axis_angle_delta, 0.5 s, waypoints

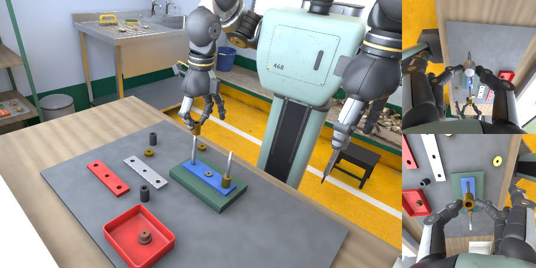R 508 -112 189, -2 1 -100, -99 12 2, 19, tips 0 -20 145, 23 79 145, 0 17 146, -23 78 145. L 518 213 296, 1 -1 -100, 99 -13 1, 20, tips 0 21 145, 23 -78 145, 0 -17 146, -23 -78 145. Base. Camera 998 221 532, -71 -46 -54, -59 81 8

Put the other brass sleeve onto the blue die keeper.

right position: -0.1 -0.1 -6.3; rotation: -0.39 -0.92 -0.02 1.1; gripper: 0.4; thumb: 0.0 0.9 -0.3; index: 0.0 0.0 0.0; middle: 0.0 -1.3 -0.5; ring: 0.0 0.0 0.0
left position: 0.0 0.0 0.0; rotation: 0.98 0.21 0.00 0.1; gripper: 0.6; thumb: 0.0 -1.2 -0.4; index: 0.0 -0.1 0.0; middle: 0.0 2.0 -0.9; ring: 0.0 -0.1 0.0
base: 0.0 0.0 -0.1
